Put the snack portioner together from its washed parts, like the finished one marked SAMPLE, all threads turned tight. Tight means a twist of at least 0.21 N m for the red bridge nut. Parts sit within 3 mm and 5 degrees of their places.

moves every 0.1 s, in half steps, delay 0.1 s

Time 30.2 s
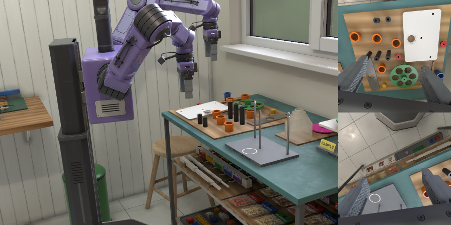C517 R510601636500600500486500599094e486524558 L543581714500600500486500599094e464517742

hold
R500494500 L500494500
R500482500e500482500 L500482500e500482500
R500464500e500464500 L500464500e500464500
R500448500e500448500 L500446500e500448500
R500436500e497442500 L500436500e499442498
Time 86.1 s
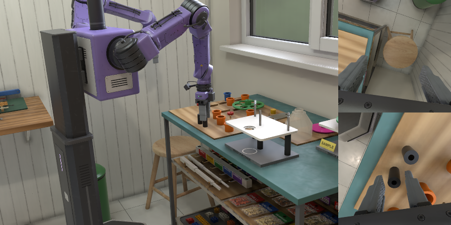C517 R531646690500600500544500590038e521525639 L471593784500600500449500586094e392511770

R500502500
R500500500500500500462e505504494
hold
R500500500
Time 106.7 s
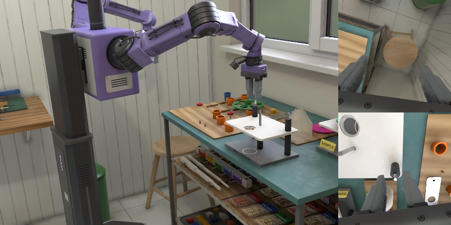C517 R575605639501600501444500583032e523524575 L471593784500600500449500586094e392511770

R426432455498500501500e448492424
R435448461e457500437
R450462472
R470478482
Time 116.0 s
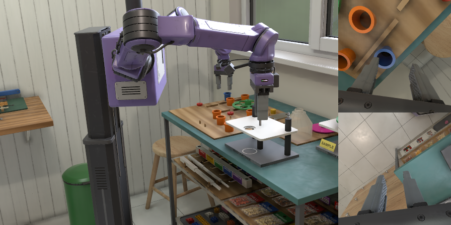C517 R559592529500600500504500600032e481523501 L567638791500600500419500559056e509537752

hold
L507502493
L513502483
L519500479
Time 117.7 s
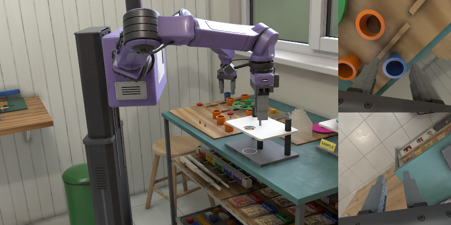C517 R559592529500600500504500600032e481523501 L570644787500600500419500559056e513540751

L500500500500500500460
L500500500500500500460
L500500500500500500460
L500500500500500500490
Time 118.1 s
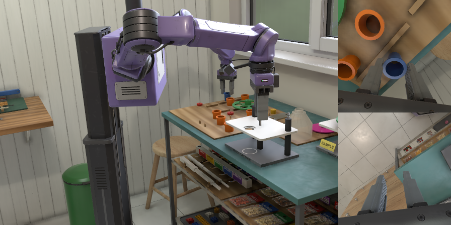C517 R559592529500600500504500600032e481523501 L570644788500600500419500559041e513540751

L500500500500500500490
L500500500500500500490
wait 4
L500474497
L501448487
L504426455500508500500
L501424420498516501500e478420484
L501436393498524501500e481418477
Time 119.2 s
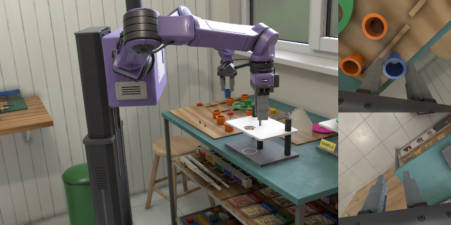C517 R559592529500600500504500600032e482523501 L571636784501600500420500560041e510530749

L501452378498528501500e487426472
L501464368500530500500e495432466
L502470363500532500500e500438463
L504470359498532501500e505444459
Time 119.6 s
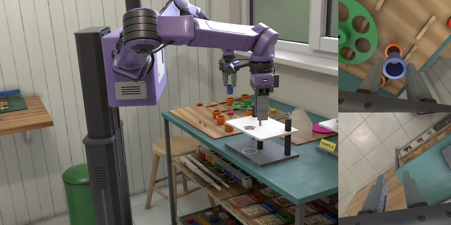C517 R559592529500600500504500600032e482523501 L571628763501600501431500572041e509518744

L503470357498532501500e510450459
L503470357498532501500e513454456
L503472357498532501500e514458455
L504472359498532501500e518464453
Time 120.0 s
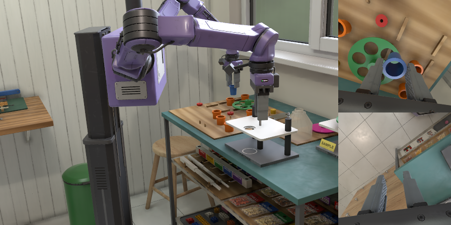C517 R559592529500600500504500600032e482523501 L572622737500600500447500585041e511509736

L504472359500532500500e519468452
L504472356500532500500
L503472357500532500500
L503472357498532501500
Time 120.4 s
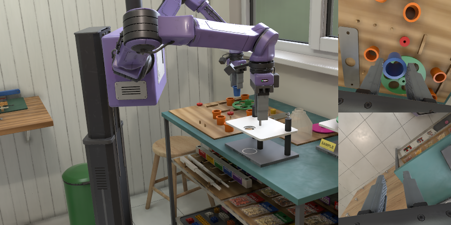C517 R559592529500600500504500600032e482523501 L573617713501600501464499593041e514504727

L503472357497532500500e524482448
L503472357497534500500e524486448
L498472358497534500500e523488446
L494472359498532501500e524488441
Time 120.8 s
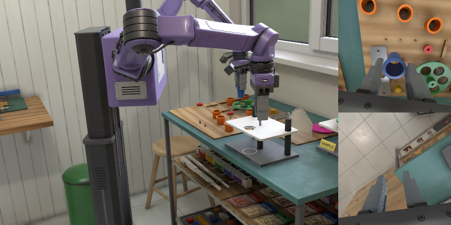C517 R559592529500600500504500600032e482523501 L574612689501600501483499598041e518500717

L490470357498530501500e523488439
L488470358498530501500e523490436
L486470357498532501500e522492435
L487472359497532500500e521496433
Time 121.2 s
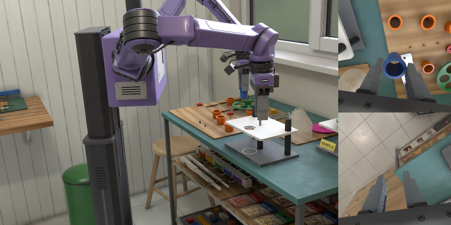C517 R559592529500600500504500600032e482523501 L572607665500600501500499600041e522498706

L487474359497532500500e521500430
L487482359497532500500e525508425
L485496360498530501500e529516420
L485518363500530500500e536526413
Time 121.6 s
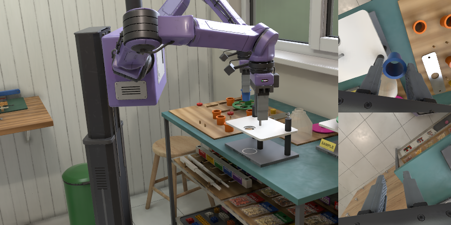C517 R559592529500600500504500600032e482523501 L570604642500600500519499598041e526499693

L486536365500530500500
L487548366497530500500
L488552371497528500500
L489546389497524500500
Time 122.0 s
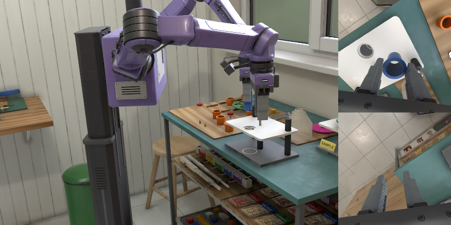C517 R559592529500600500504500600032e482523501 L568610622500600501533499594041e532506677

L492536414497520500500
L496522446
hold
hold
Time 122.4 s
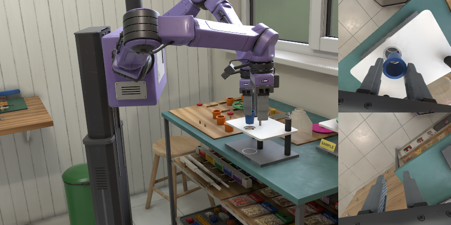C517 R559592529500600500504500600032e482523501 L566616609500600500543500590041e534511668

hold
hold
hold
L500510503
L499520506
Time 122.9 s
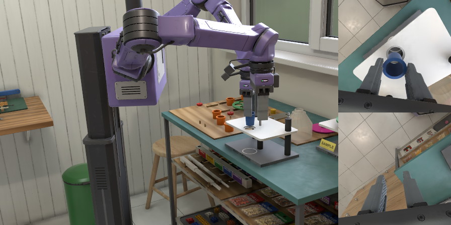C517 R559592529500600500504500600032e482523501 L566616608500600500543500590041e535511668

L497528507e509514499
L498530504e509516496
L498532501e510518493
L500536500e509518489
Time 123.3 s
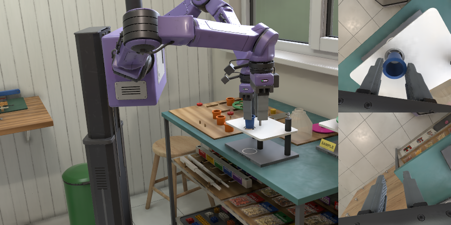C517 R559592529500600500504500600032e481523501 L566620609500600500543500590041e536514668

L500536500e509518489
L500534500e507518490
L500528500e506516491
L500522500502500499510e504512492
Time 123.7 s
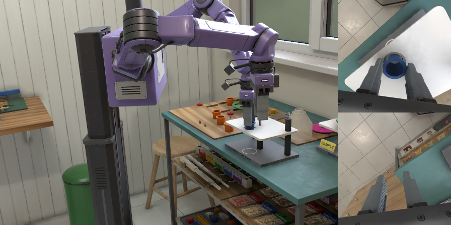C517 R559592529500600500504500600032e481523501 L566626609500600500543500590041e537517666

L500514500
hold
hold
hold
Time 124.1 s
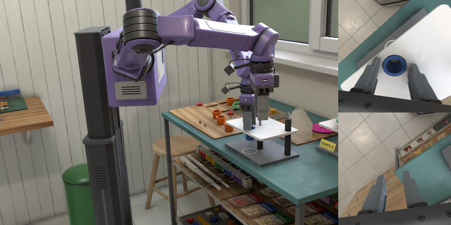C517 R559592529500600500504500600032e482523501 L566629609501600500543499590051e538518665

hold
L501478509
L502454520498500501497
L509434550
L513426579
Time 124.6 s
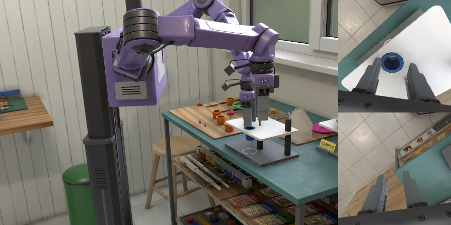C517 R559592529500600500504500600032e482523501 L567623612501600500543500590048e537514669

L517426602500500500500
L519430612e476452604
L521444621e476464606
L521460625e479476607
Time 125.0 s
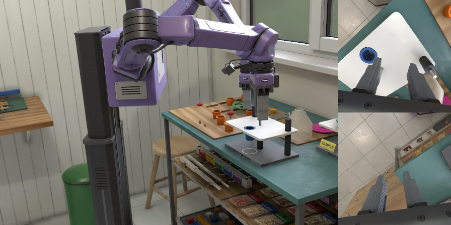C517 R559592529500600500504500600032e482523501 L570611630501600499543500590048e533505686

L523482631e481488600
L523500634e483498596
L523518634e487508588
L523528631e489516584
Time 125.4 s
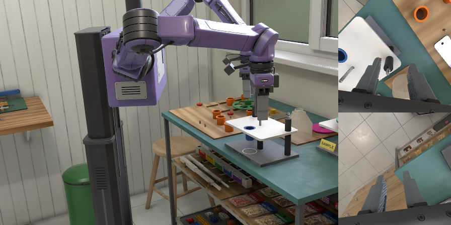C517 R559592529500600500504500600032e481523501 L574609652501600499543501590048e530504703

L522536630e490522579
L522538630e489528577
L522540630e488530575
L522540630e487534571
